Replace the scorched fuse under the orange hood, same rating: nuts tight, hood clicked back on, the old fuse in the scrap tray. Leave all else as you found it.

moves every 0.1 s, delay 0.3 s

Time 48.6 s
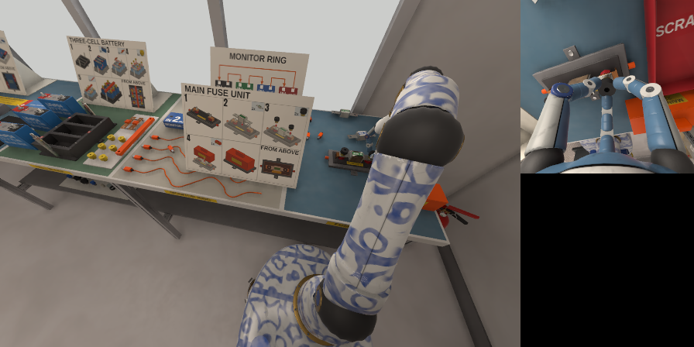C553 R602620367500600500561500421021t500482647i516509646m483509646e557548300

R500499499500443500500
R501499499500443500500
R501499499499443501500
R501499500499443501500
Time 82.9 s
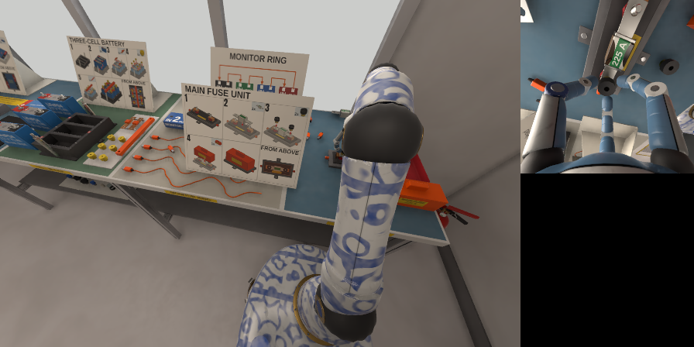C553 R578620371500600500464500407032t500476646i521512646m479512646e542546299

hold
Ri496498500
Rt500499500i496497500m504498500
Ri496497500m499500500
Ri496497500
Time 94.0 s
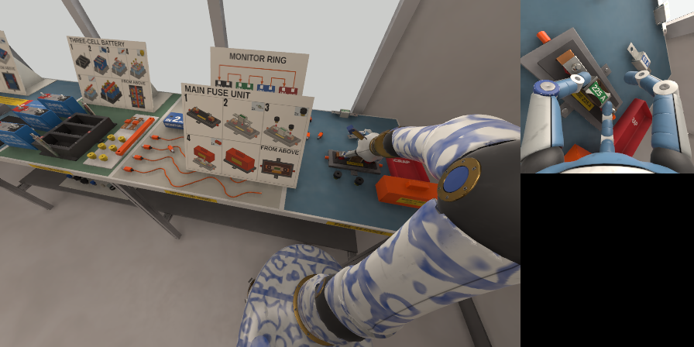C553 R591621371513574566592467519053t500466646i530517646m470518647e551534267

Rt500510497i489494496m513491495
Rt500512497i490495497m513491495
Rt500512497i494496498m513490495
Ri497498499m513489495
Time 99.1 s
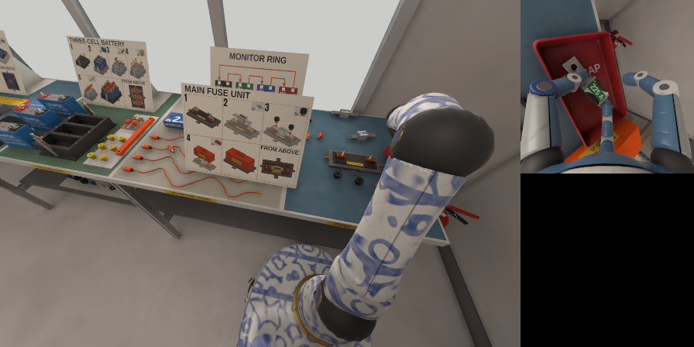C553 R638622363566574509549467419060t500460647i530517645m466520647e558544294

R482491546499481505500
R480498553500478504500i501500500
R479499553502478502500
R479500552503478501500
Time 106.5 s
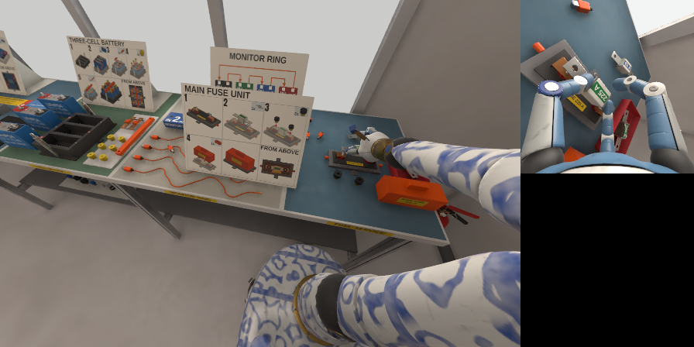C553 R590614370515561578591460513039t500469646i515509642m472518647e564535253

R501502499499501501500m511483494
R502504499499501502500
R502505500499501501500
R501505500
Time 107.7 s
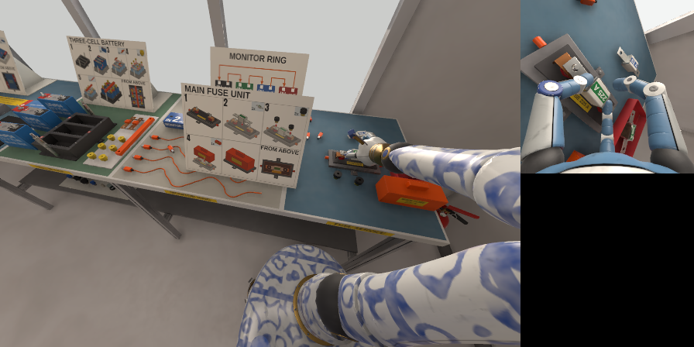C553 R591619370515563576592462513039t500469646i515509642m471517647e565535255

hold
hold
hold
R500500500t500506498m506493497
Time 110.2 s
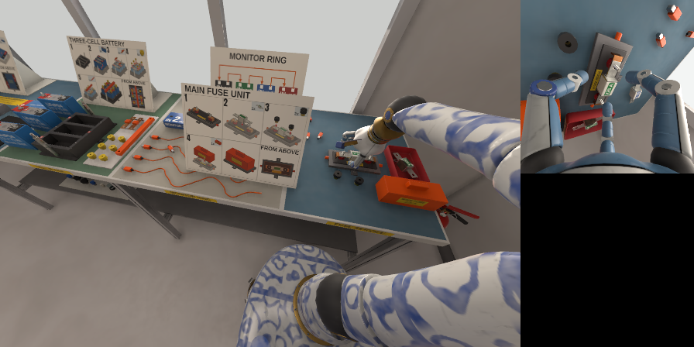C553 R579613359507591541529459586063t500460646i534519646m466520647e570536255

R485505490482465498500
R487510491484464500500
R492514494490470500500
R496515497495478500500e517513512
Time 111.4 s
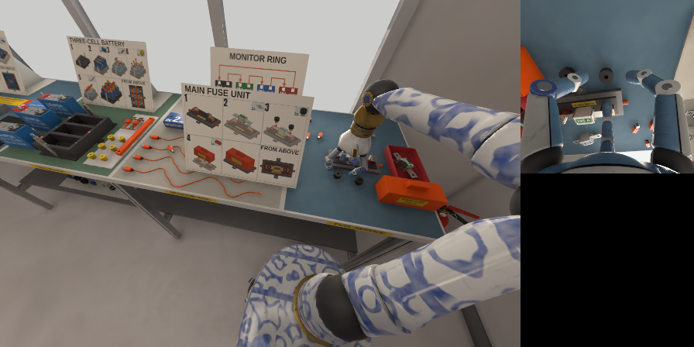C553 R569620350500600500437500578063t500460646i534519646m466520647e588548271

R500510499t500503500i498499500m503498500
Ri497498500m504498500
Rt500504501i497498501m502499501
Rt500502499i497498499m503498499
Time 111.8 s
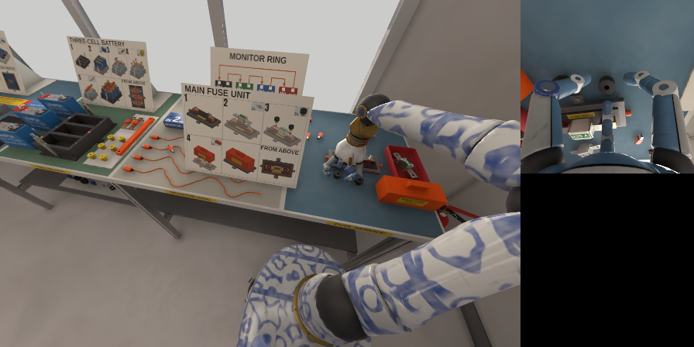C553 R569629350500600500437500578054t500464646i530518646m470517646e590549273

R500500500t500507498i491495497m509495497
Rt500505500i497498500m504498500
Rt500503501m502499501
Rt500502501i500499502m501499502
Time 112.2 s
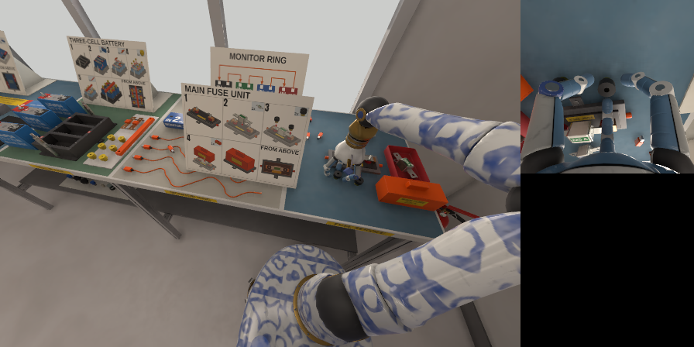C553 R569630350500600500437500578044t500470647i526515646m474515646e590549273

Rt500504501i498498501m503498501
Rt500505500i497498500m504498500
Rt500505500i496498500m505497500
Rt500506500i496498500m505497500
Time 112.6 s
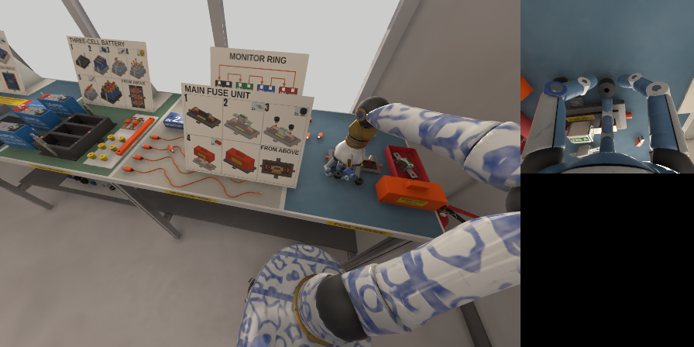C553 R569630350500600500437500578034t500475646i523513646m479512647e590549273

Rt500505500i496498500
Rt500499500i496498500m500500499
Rt500503498i498499499m503498498
Rt500507497i494496497m509494496
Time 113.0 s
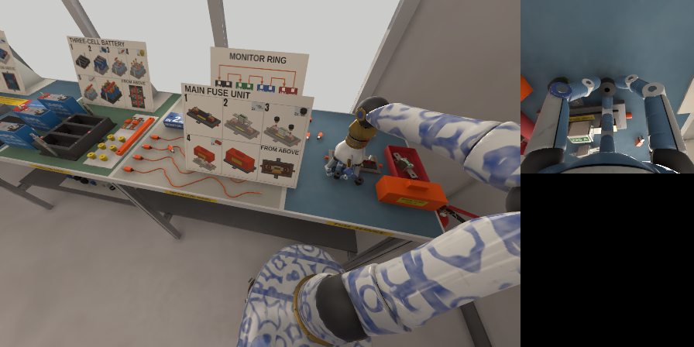C553 R569630350500600500437500578025t500480647i519510647m483510647e590549273

Rt500511496i491495495m512492495
R500496500500497500500
R500486500500489500500
R501476501500479500500
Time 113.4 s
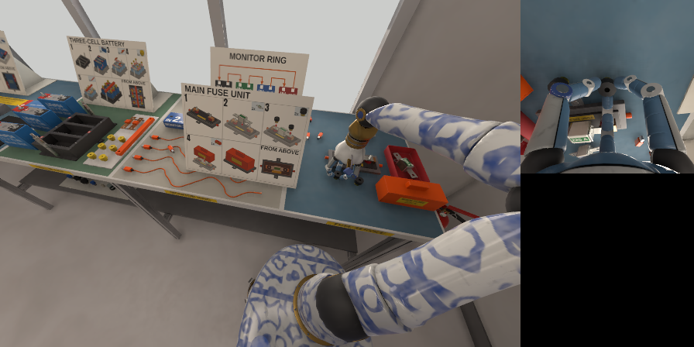C553 R569630350500600500437500578023t500481647i517510646m484510647e590549273

R502468504500467500500i491494496m511492494e511509502
R503468509499459500500t500510496i490493495m512491493e515514509
R506477516499454500500t500511495i489493494m514490492e516519519
R509488523500453500500t500512494i488492493e515523526
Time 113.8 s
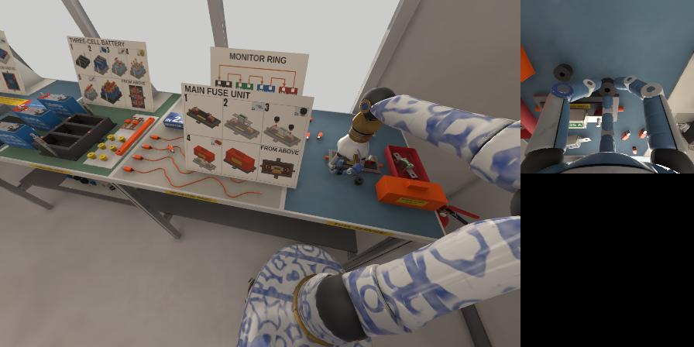C553 R569622350500600501421500561022t500482647i517510646m484510647e591549272

R511496527500452500500e512525530
R511500529500451499500t500512495i488493494e509526531
R511501529500452499500e505525531
R510502526500453499500e502522528
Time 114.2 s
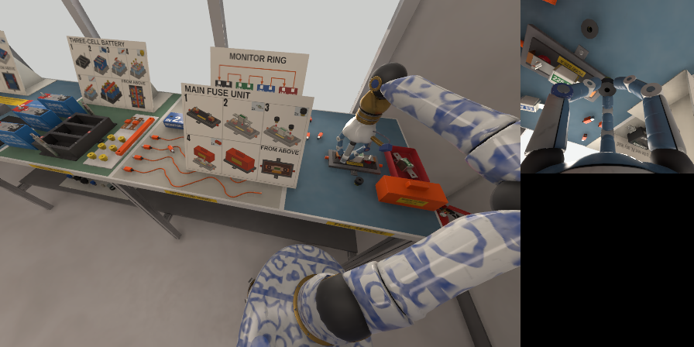C553 R573613358499600500400499496021t500482647i517509646m484510647e597557279

R507505519500457499500e502518520
R504507512501466500500e503514512
R501504506501482500500
hold
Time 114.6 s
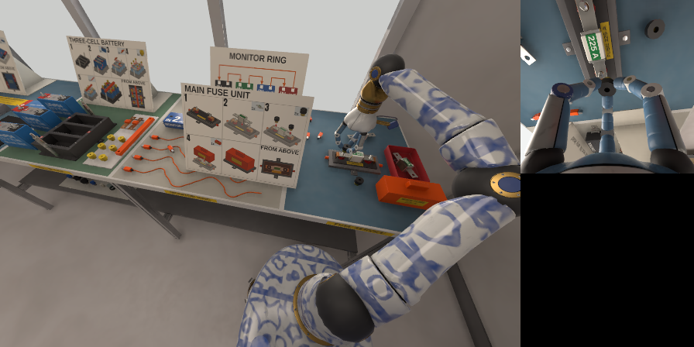C553 R577614369499600499427499432021t500482647i516510646m484510647e600568292

R500500500t500510496i491494496m511491494
Rt500509496i493495497m509492495
hold
hold
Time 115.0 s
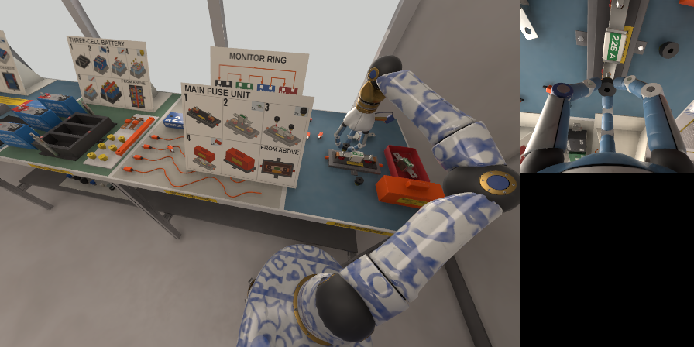C553 R578615371500600500445500417021t500482647i516510646m484510647e600572295

Ri492494496e495489496
R500500499500499500500e486476492
Rt500510495i491494495m510491494e479469490
Rt500511495i489493495m512490494e475469491
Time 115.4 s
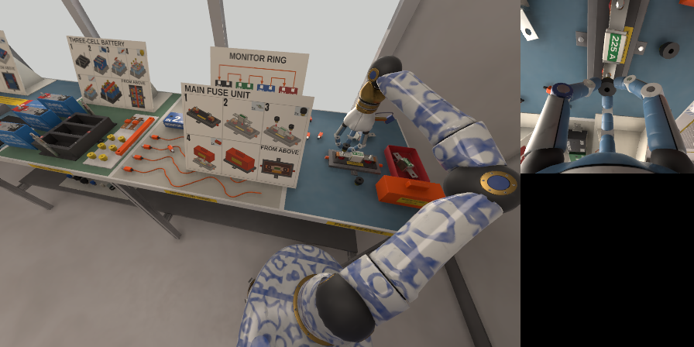C553 R578616371500600500445500417022t500481647i517510646m484510647e600572295

Rt500512495i488492494m513489493e473472493
R501499500500501500500e472475495
R501499499m513489492e472478497
Re472481498
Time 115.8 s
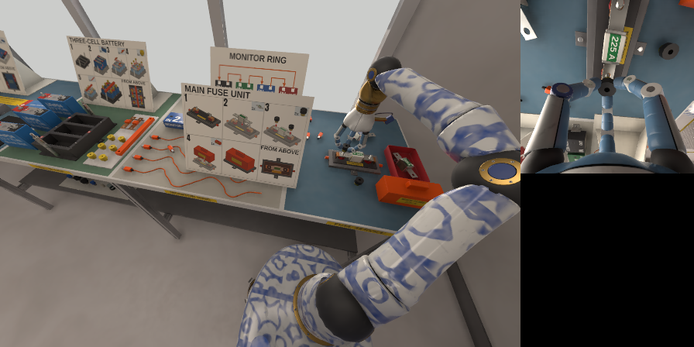C553 R578616371500600500445500416021t500481647i517509646m484509647e592560291

Rt500513494e472484500
R501499500t500512495i490494495m511491493e473486501
Rt500510496i492494496m510492495e475489502
Ri493495496m509492495e482493501
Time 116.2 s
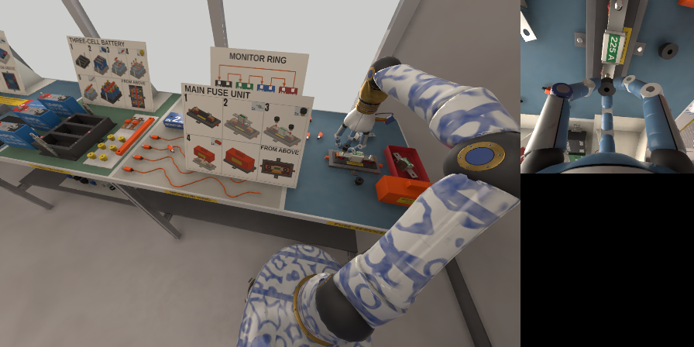C553 R578616371500600500445500417021t500481647i516509646m484509647e580551290

R500499499
hold
hold
hold
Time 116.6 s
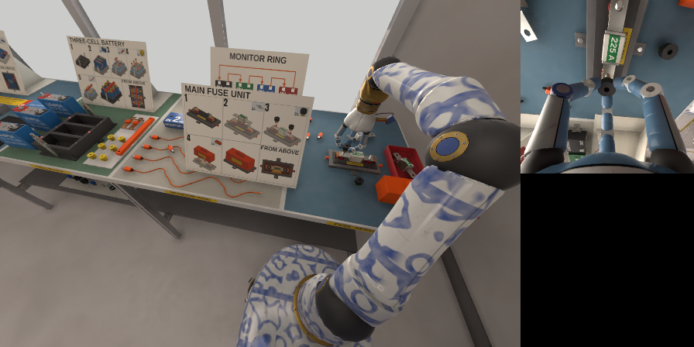C553 R578616371500600500445500416022t500481647i517509646m484509647e570546290

R500501500
R499503501
R499505501
R499505501
R499505500
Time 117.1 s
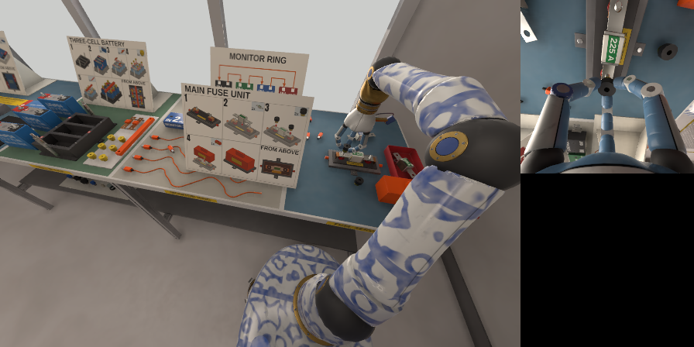C553 R578616371500600500445500417022t500481647i517509646m484509647e570546290

R500505500
R500505500
R500505500
hold
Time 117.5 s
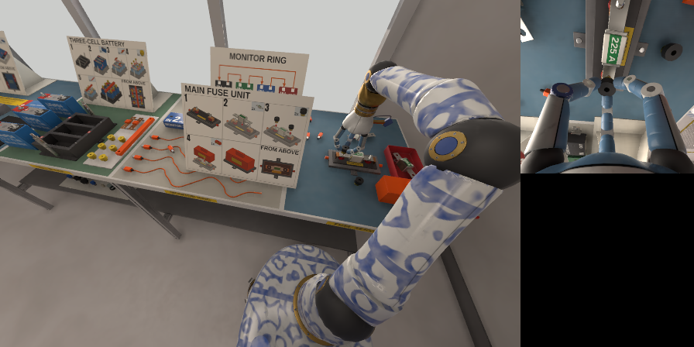C553 R577619371500600500445500417022t500481647i517509646m484509647e570546291

R500500500t500511495i491493496m509491495
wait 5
R499500501500525500500t500512495i489492495m511489494
R499500501500549500500i488491494m512488493
R499500501500558500500i487492494
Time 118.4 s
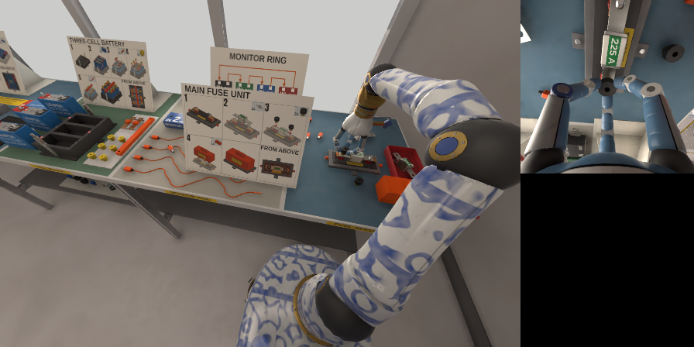C553 R578620371500600500445500417022t500482647i517509646m485509647e570546291

R499501501500559500500t500513494m511488493
R499501501500559499500i487494493m510488493
R499501500500559499500
R499501500500558500500
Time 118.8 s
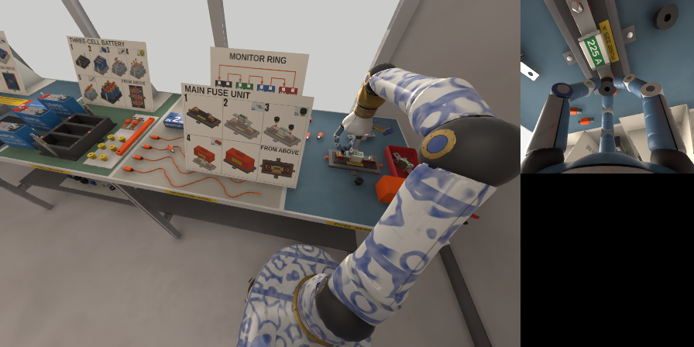C553 R577620371500600500408500461021t500481647i518508646m486509647e567546292

R499501500500558500500
R499501500500559500500i489494495
R499501500500559500500
R499501500500559500500
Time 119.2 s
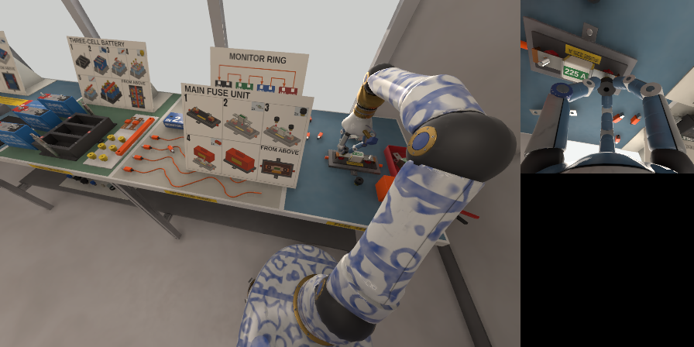C553 R577620371500600500412500547021t500480647i517508646m484508647e563545292

R499501500500559500500
R498501500501558500500i491492495m513490493
R498501500501559499500
R499501500500559500500
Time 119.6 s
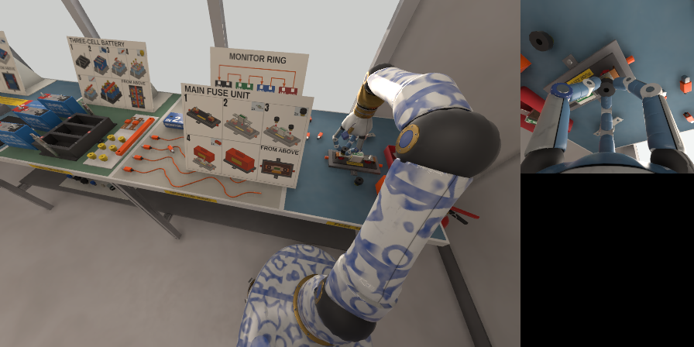C553 R577620371500600500481500598021t500481647i516509646m483508647e559544294

R498501500500559500500
R498501500500559500500
R498501500501559500500
R498501501501558499500
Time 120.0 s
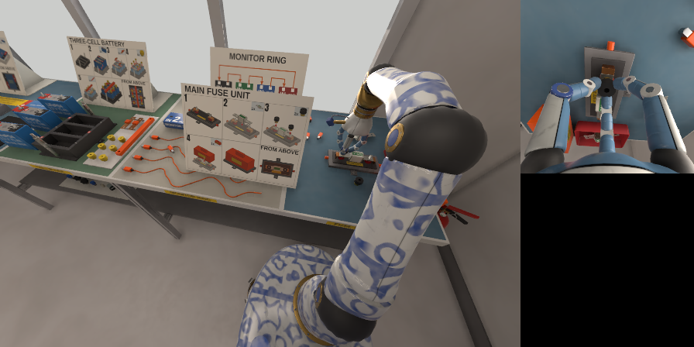C553 R578620372500600500564500577021t500481647i516510646m483509647e556544294

R498501501500559499500
R498501501500559500500
R499501501501559500500
R499502501501559499500
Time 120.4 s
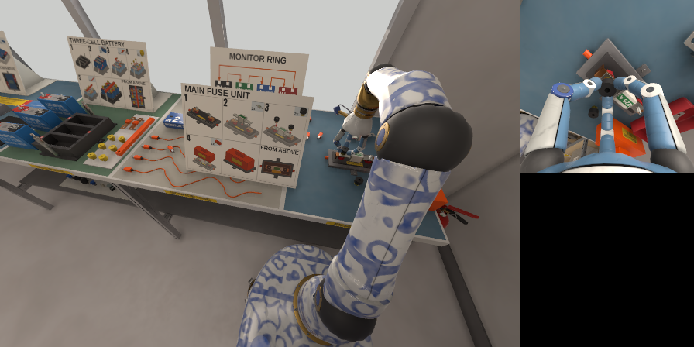C553 R577620372500600500600500498021t500482646i516510646m484510647e552544296

R499502500500559499500
R499502501500559500500e495501502
R499502501500555500500
R499501500500534500500
